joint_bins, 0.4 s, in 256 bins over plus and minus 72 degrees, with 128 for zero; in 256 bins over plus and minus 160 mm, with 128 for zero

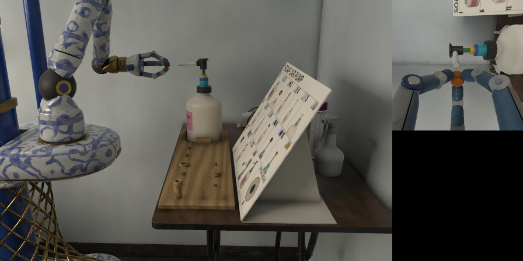R joints -41 25 44 136 -103 102 2, 361 304 305, 100 -3 -1, 1 50 -87, 15, tips 0 -16 146, 14 7 146, -14 8 146. Torso joints 469. Base. Camera 545 -1135 476, -5 96 -29, 100 4 -1

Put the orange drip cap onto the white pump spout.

131 128 124 128 122 126 128 1 128 128 128 128 128 128 128 128 128 128 128 128 128
